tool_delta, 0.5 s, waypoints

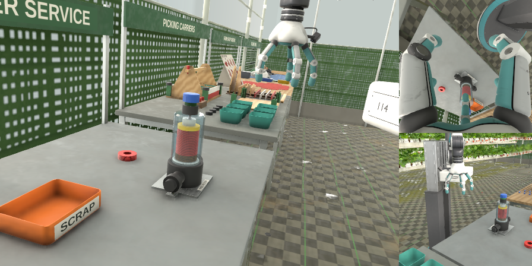R 239 70 905, 0 100 0, -46 0 -89, 141, tips 0 -78 147, 75 -24 147, 46 63 147, -46 63 147, -75 -24 147. Base. Camera 353, 2 27 96, 100 -9 0

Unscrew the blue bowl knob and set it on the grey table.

R468544499499500602467t500512500i481507500m488483500r512483500l519506500 B500500500
